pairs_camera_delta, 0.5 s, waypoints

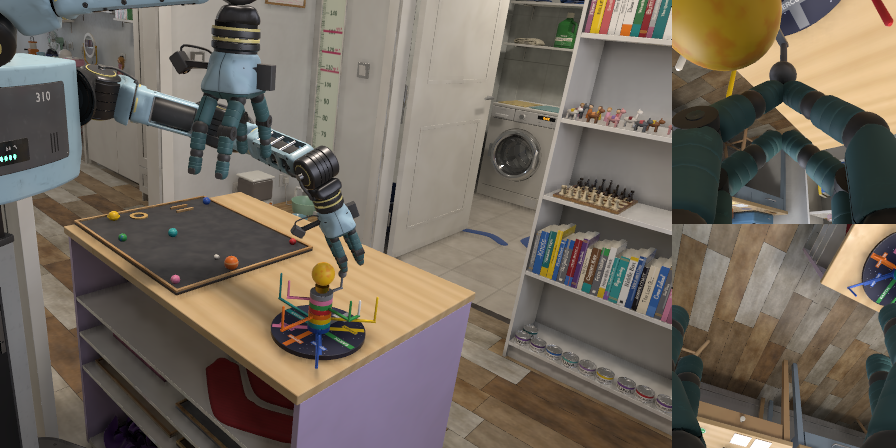R -138 -91 725, -9 93 35, 30 -31 90, 112, tips 19 -66 131, 19 66 131, -19 66 131, -19 -66 131. L 30 78 1135, 31 84 44, -28 -36 89, 0, tips 18 5 131, 19 -7 131, -19 -8 131, -19 5 131. Base. Camera 1400, 9 -93 -35

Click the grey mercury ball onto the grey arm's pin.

R: position x=+0 y=+1 z=+0 rotation rx=+0.0 ry=+0.0 rz=+0.1 | L: position x=-2 y=+15 z=+6 rotation rx=+0.1 ry=-0.1 rz=+0.1 thumb thumb_x=+0 thumb_y=-7 thumb_z=-3 index index_x=+0 index_y=+11 index_z=-4 middle middle_x=+0 middle_y=+9 middle_z=-3 ring ring_x=+0 ring_y=-9 ring_z=-4 | base forward=+0 left=+0 turn_left=+0.0
